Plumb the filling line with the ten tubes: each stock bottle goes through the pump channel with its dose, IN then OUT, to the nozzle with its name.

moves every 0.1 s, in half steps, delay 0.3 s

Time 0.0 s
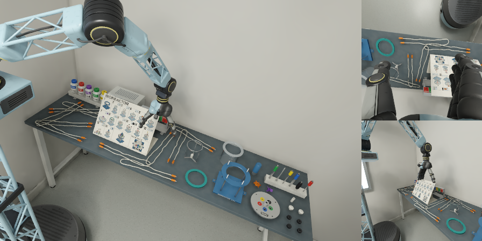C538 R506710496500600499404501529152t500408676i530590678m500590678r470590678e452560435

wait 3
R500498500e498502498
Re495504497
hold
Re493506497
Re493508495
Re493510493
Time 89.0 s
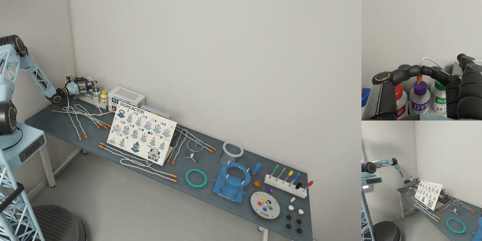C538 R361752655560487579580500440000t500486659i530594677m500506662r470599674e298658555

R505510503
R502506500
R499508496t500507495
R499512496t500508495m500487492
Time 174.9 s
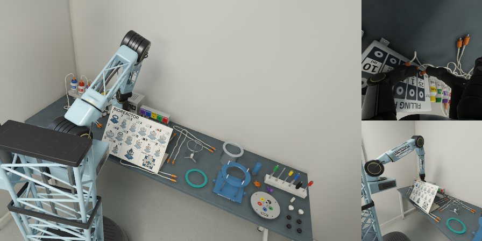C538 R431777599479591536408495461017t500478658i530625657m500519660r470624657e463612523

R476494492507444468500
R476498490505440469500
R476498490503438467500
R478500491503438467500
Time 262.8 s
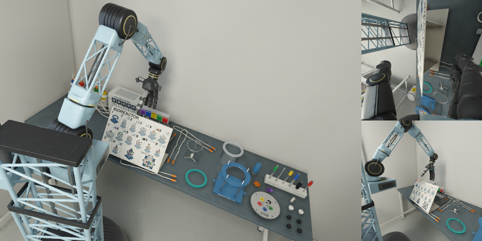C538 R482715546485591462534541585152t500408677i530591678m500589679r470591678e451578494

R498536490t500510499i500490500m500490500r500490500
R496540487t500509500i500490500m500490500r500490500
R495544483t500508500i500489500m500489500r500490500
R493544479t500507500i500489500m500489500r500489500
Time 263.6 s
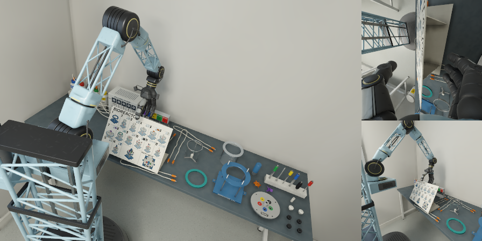C538 R481729541485591462533541585119t500425676i530569678m500568678r470569678e453582498

R493536481t500509500i500488500m500488500r500488500
R493528485t500510500i500488500m500488500r500488500
R494520489t500510500i500488500m500488500r500488500
R496514490t500511500i500488500m500488500r500489500
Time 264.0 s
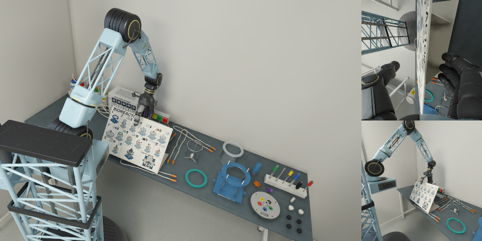C538 R479737536485591462533541585098t500433676i530555678m500554678r470555678e455584500

Rt500511500i500488500m500488500r500488500
Rt500510500i500488500m500488500r500488500
Rt500504500i500495500m500495500r500495500
Rt500505500i500495500m500495500r500495500
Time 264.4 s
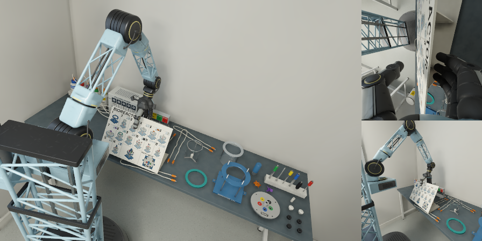C538 R478741534485591462533541585076t500442676i530543678m500542678r470543678e455585501

Rt500505500i500495500m500495500r500495500
hold
Rt500505500i500495500m500495500r500495500
Rt500505500i500495500m500495500r500495500
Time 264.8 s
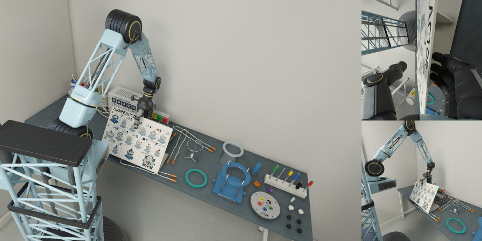C538 R478741534485591462533541585057t500451676i530533678m500531678r470533678e455585501

Rt500505500i500495500m500495500r500495500
Rt500505500i500495500m500495500r500495500
Rt500506500i500495500m500495500r500495500
Rt500506500i500495500m500495500r500495500
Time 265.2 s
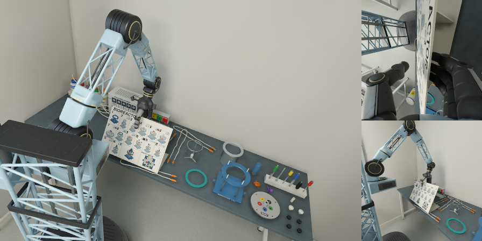C538 R478741534485591462533541585046t500456676i530527678m500525678r470527678e455585501

Rt500506500i500495500m500495500r500495500
Rt500506500i500495500m500495500r500495500
Rt500506500i500495500m500495500r500495500
Rt500506500i500495500m500495500r500494500
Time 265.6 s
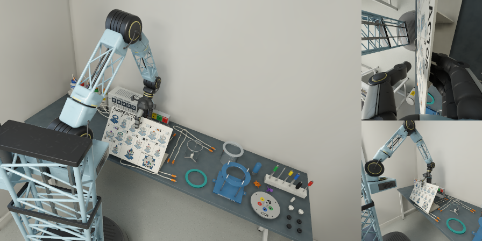C538 R478741534485591462533541585034t500462676i530521678m500520678r470521678e455585501

Rt500506500i500495500m500495500r500494500
Rt500506500i500495500m500495500r500494500
Rt500506500i500495500m500494500r500494500
Rt500506500i500495500m500494500r500494500
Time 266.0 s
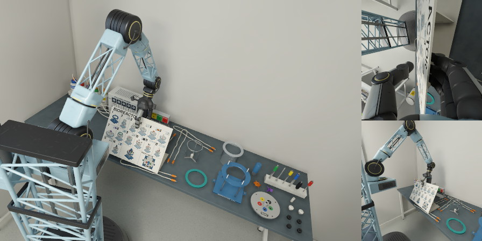C538 R478741534485591462533541585023t500468676i530515678m500514678r470515678e455585501

Rt500506500i500495500
Rt500506500
Rt500506500
Rt500506500
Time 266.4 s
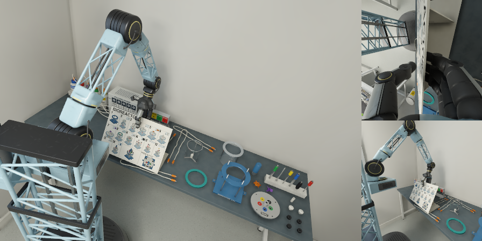C538 R478741534485591462533541585010t500475676i530510678m500508679r470509679e455585501

Rt500506500
Rt500506500
Rt500503500
Rt500503498i500498499m500497498r500496498
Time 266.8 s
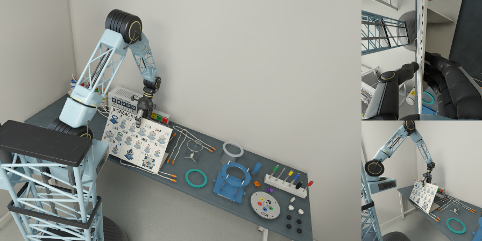C538 R478741534485591462533541585002t500481676i530507678m500507679r470508679e455585501

Rt500506496i500495498m500494497r500494497
Rt500509495i500494497m500493497r500493497
R500496500t500512495i500493497m500492497r500492497
R498488502t500513495
R498476502
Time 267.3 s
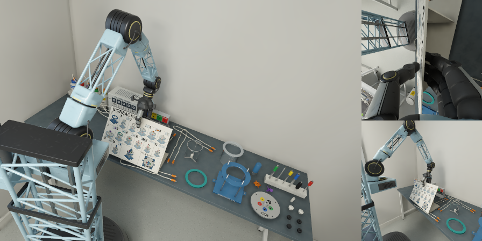C538 R478741534485591462533541585000t500484676i530506678m500507678r470507678e455585501

R500464502
R500458500
R500458500498502500500
R500468500
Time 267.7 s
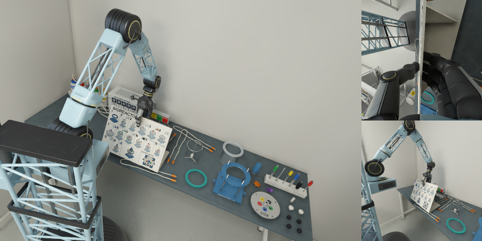C538 R478739535485591462533541585000t500484676i530506678m500506678r470506678e455584500

hold
hold
hold
R498498500
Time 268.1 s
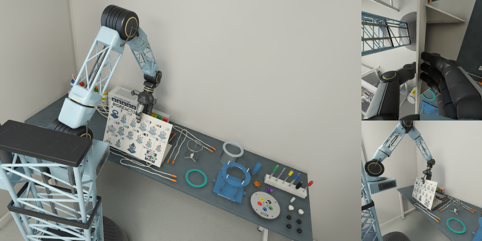C538 R478731535485591462534541585000t500484676i530506678m500506678r470506678e452580496

R487498504
R473498508
R458498513
R444498517
